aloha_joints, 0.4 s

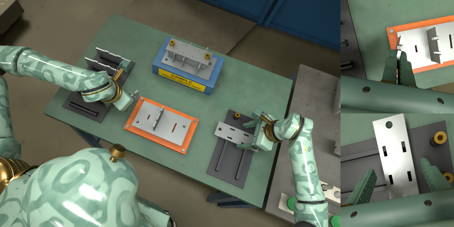R joints 66 57 -49 94 -120 106 -94, 523 -296 54, 0 42 -91, 100 -1 0, 76. L joints 108 45 -91 132 -135 95 37, 460 121 138, 38 -17 -91, -41 -91 0, 4. Torso joints 242. Base. Camera 176 -101 859, 37 10 -92, 38 -92 5
[1.893, 0.786, -1.584, 2.304, -2.356, 1.651, 0.639, 0.04, 1.145, 1.000, -0.856, 1.635, -2.096, 1.853, -1.637, 0.69, 0.242, 0.000, 0.000, 0.000]

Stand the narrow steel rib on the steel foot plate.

[1.910, 0.533, -1.606, 2.224, -2.483, 1.856, 0.991, 0.00, 1.145, 1.000, -0.856, 1.635, -2.095, 1.852, -1.637, 0.69, 0.242, 0.000, 0.000, 0.000]
